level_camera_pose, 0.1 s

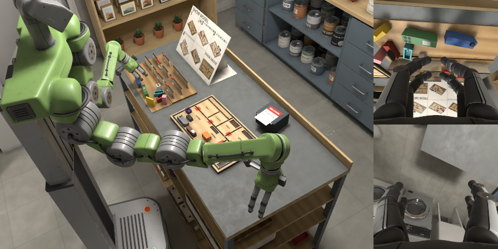R 165 1051 637, 0 100 0, 61 0 79, 126, tips 18 -74 147, 18 74 147, -18 74 147, -18 -74 147. L -370 1242 1559, 41 88 22, -49 0 87, 18, tips 18 17 147, 18 -17 147, -18 -16 147, -18 16 147. Base. Camera 1353, -7 73 68, 100 10 0
R541763409500600500561500579126t500500500i500500500m500500500r500500500 L408811640541588522451500587018t500500500i500500500m500500500r500500500 B500500500

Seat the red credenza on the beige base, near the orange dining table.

L408810639541588523451500587018t500501500m500499500r500501500 B519470500
